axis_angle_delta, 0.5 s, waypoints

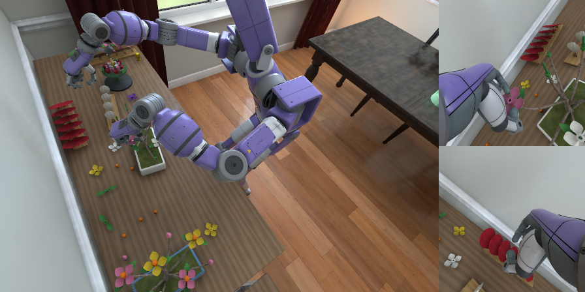R 711 -234 294, 5 1 -100, 96 26 5, 9, tips 17 30 106, 17 65 108, 6 43 74, -10 40 66. L 622 36 240, -2 0 -100, -92 38 2, 20, tips 17 -22 106, 17 -70 107, 7 -43 69, -10 -41 62. Base. Camera 594 555 923, -32 -46 -83, -90 43 11

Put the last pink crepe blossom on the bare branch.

right position: 0.1 -0.1 -0.1; gripper: 0.9; thumb: 0.0 0.0 0.1; index: 0.0 0.0 0.0; middle: 0.0 0.0 0.0; ring: 0.0 0.0 -0.1
left position: 0.0 0.0 -0.4; gripper: 1.9; thumb: 0.0 -0.1 0.0; index: 0.0 0.1 0.0; middle: 0.0 0.0 0.1; ring: 0.0 0.0 0.0
base: -0.1 0.0 0.0
